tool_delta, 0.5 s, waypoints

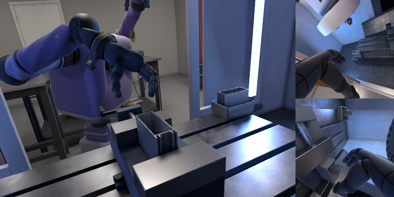R -41 116 396, 14 70 -70, 95 11 29, 61, tips 17 2 106, 26 79 107, 7 79 107. L -37 -124 910, 0 100 0, -93 0 38, 83, tips 17 11 104, 26 -92 107, 7 -92 107. Camera 336, -4 33 94, 99 11 0

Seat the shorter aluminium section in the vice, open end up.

R526477444500500500501t500500500i500500500m500500500 L500500500500500500500
